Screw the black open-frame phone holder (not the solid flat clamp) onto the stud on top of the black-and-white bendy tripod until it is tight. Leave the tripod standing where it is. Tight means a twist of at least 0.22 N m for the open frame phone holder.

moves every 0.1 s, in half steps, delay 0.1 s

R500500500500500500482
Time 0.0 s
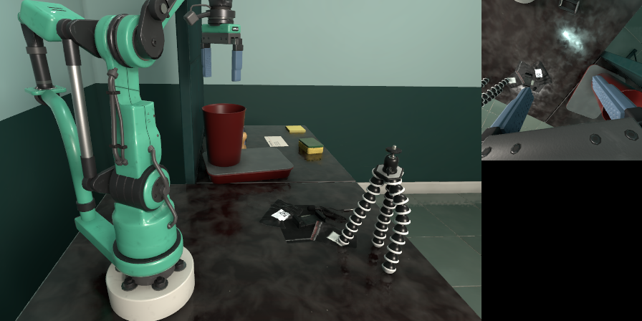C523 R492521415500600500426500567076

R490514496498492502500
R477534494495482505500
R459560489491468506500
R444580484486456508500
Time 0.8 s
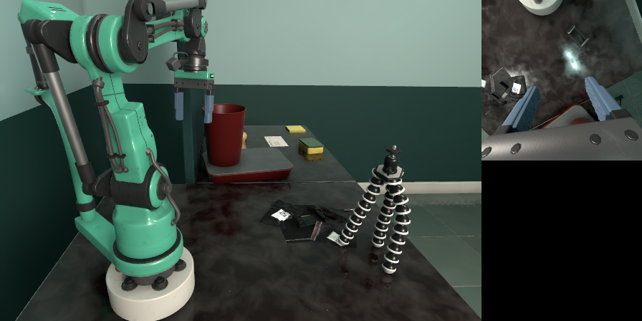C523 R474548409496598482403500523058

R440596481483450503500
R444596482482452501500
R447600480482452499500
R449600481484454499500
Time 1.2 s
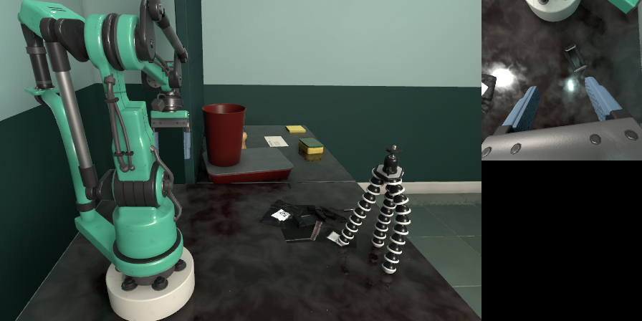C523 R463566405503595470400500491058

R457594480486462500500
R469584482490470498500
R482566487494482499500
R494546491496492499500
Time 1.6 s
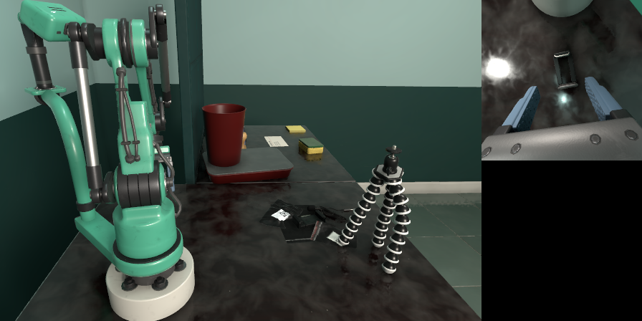C523 R455585401513592464406500466058

R499528496
hold
R500502500
hold
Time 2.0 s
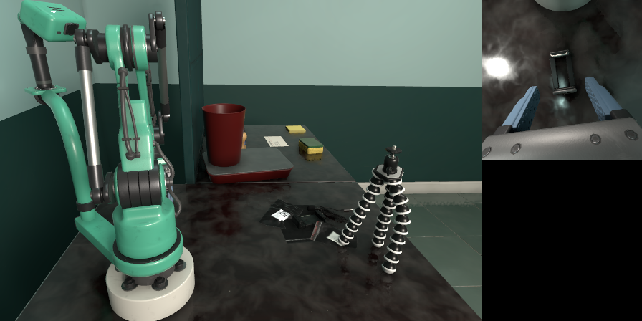C523 R455590400514592463407500464058

hold
R501512496
R502534490500502500500
R502546488
R504542490500502500500
R503532494
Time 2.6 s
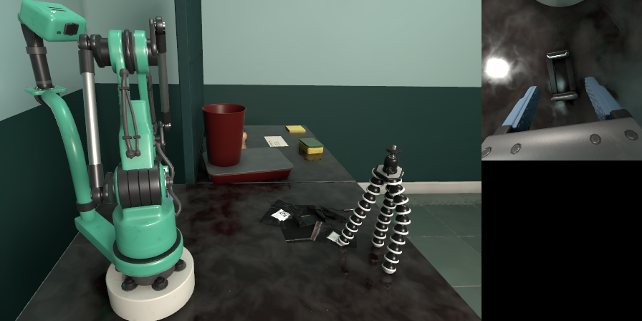C523 R455597398514592463406500465058

R501522496
R500514498
hold
hold
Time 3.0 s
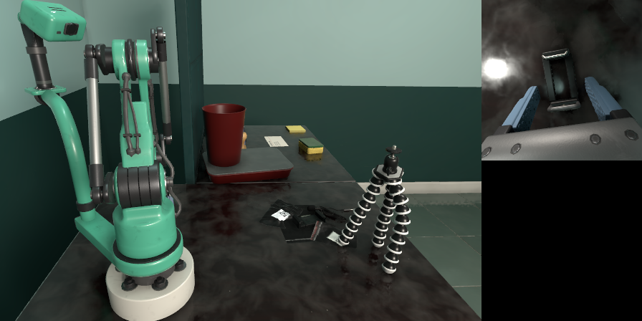C523 R455601398513592463406500465058

R500500500500500500493
hold
hold
hold
R500498500500500500493
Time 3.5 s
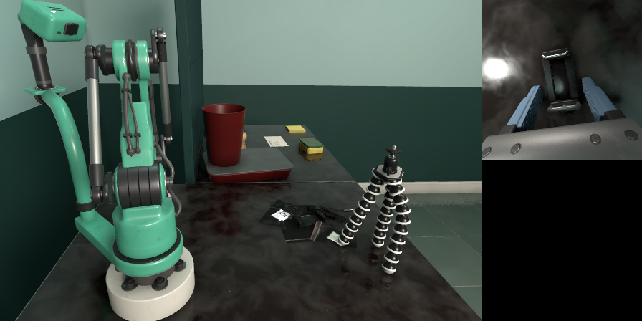C523 R455601398513592463406500465051

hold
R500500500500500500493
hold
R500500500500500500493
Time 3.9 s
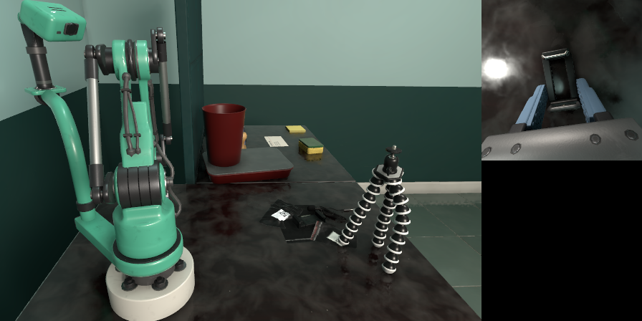C523 R455601398513592463406500465038

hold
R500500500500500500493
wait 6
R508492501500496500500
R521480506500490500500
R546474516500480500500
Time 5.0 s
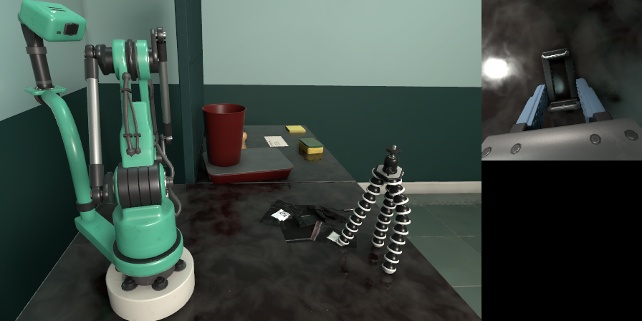C523 R456601398514592463407500464037

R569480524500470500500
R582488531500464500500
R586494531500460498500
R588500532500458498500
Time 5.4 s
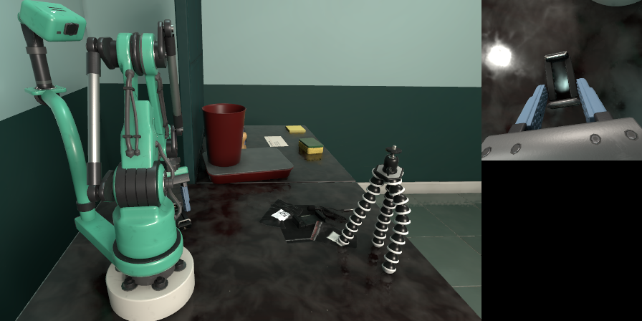C523 R471596404521592467417499444038

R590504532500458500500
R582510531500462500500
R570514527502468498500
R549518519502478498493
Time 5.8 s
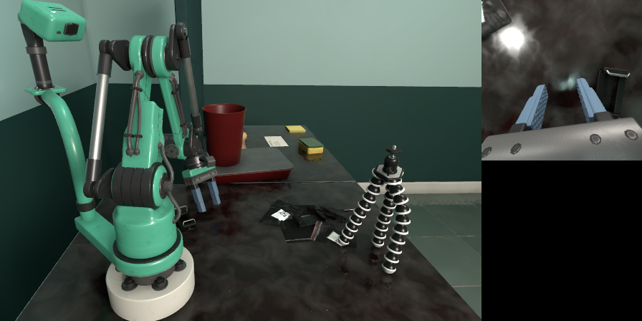C523 R487597410529592474434499425031

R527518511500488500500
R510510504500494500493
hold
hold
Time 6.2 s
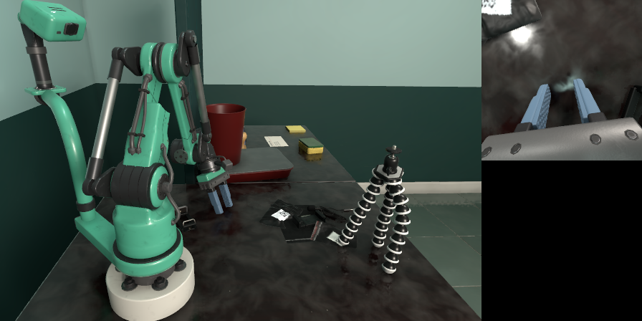C523 R494600412532592478443500418030

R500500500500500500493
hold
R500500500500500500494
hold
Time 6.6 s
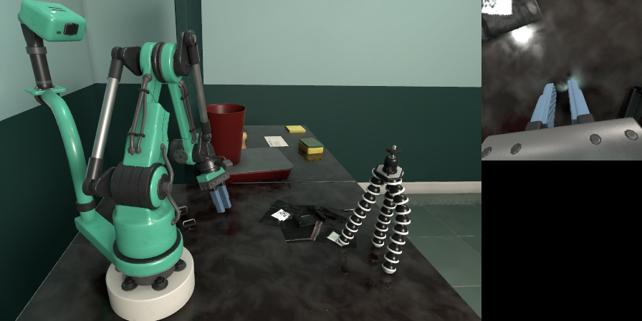C523 R494600412532592478443500418010

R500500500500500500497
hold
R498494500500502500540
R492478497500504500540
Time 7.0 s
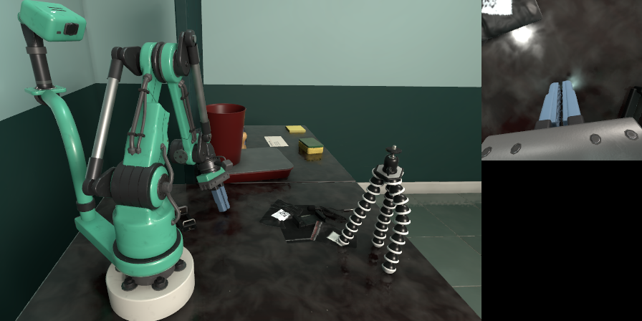C523 R494600412532592478443500418004

R481466493500510500540
R462458485500522500540
R445462480500532500527
R433474476500538500500
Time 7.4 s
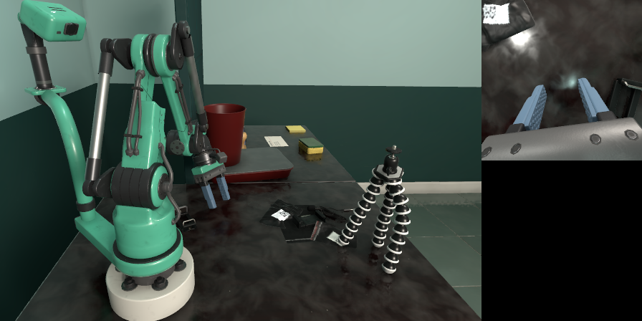C523 R490594410530592475437500423044

R429486475500540500500
R437494479500536500500
R447498480500532500500
R464500488500522500500
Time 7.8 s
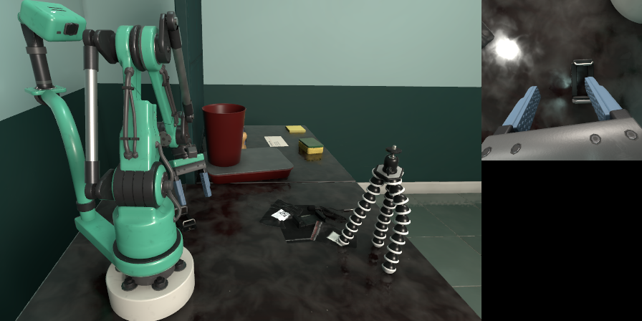C523 R474590405522592468416500445058

R477502492500514502500
R490502496
hold
hold
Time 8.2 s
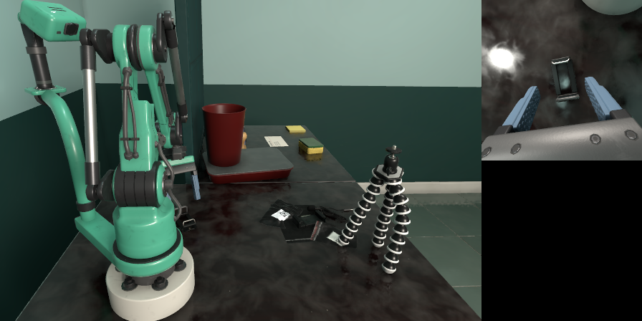C523 R470590403518592466412500453058

R501522496500498500500
R500542490500496500500
R500544488500494500500
R502538490
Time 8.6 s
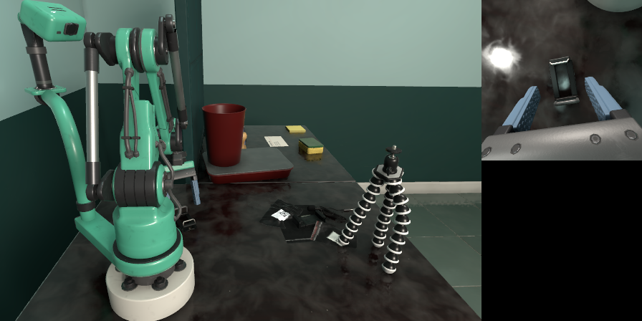C523 R470596402519592466413500451058

R503528494
R503520496
hold
hold
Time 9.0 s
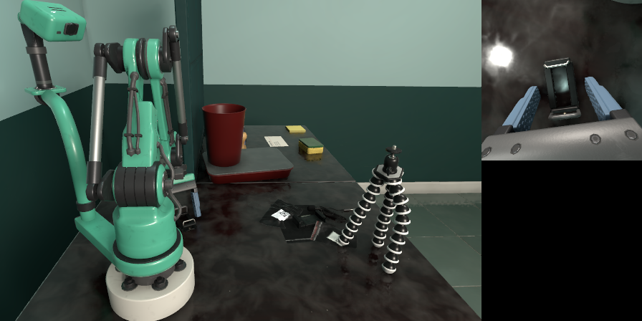C523 R471601401519592466413500450058

hold
R500500500500500500460
R500500500500500500460
R500500500500500500460
R500500500500500500460
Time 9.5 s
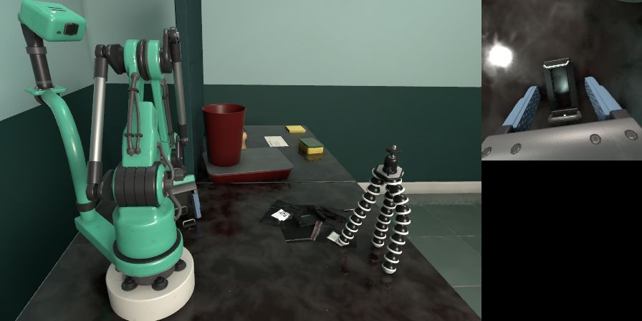C523 R471601401519592466413500450041

R500500500500500500490
R500500500500500500490
R500500500500500500490
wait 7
R506492503500496500500
R515478507500490500500
R536474516500478500500
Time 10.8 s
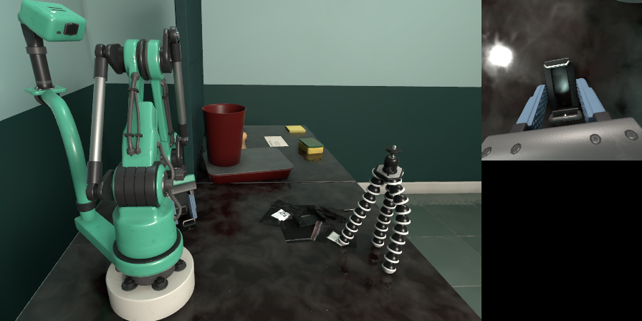C523 R472600401520592467414500448037

R560480529500464498500
R577490536500454498500
R583496539500450500500
R577504536500452500500
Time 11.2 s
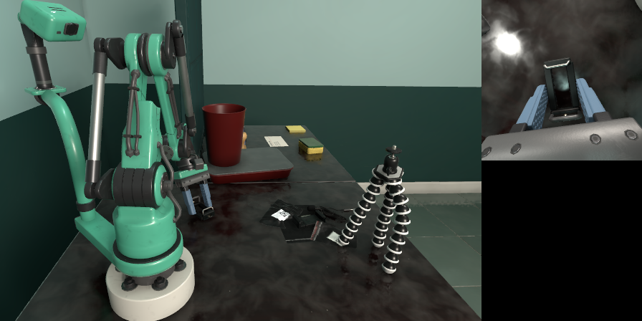C523 R482596406527592472428500431037

R565514532500458498500
R547520522500470498500
R526522513500484500500
R509518506500494500500
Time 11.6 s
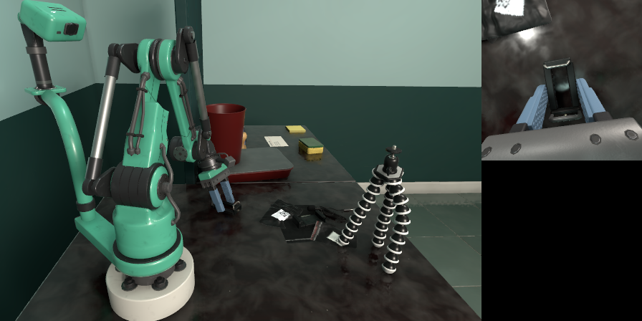C523 R496599413534592481451500413037

hold
hold
hold
R500500500500500500519
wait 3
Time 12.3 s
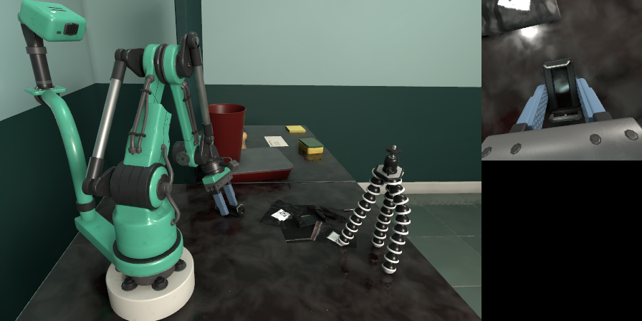C523 R497601414534592482454500411037

hold
hold
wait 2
R500496500497500495500
R500492500492500486500
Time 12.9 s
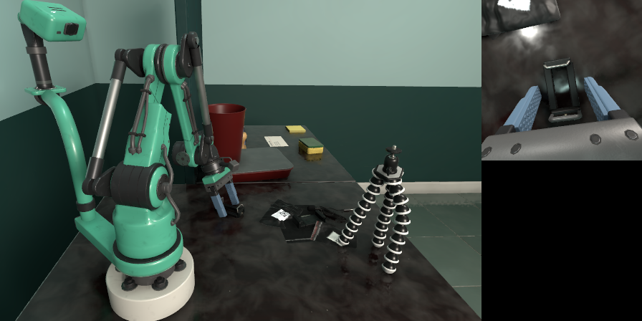C523 R497601414534592482454500411056

R500488500488500476500
R500490500482500464500
R498494502480500462500
R498502502482500464500
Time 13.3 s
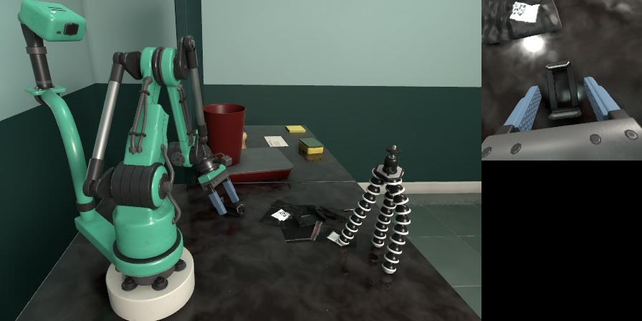C523 R497599414549583475454500411056

R498506500484500473500
R498506500489500482500
R500504500494500489500
R500502500
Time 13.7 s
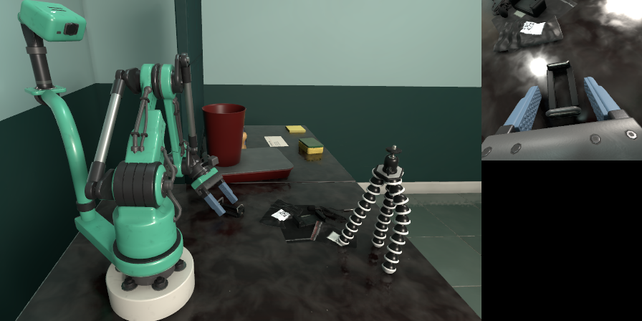C523 R497600414566567466454500411056

hold
hold
R500500500500500500493
hold
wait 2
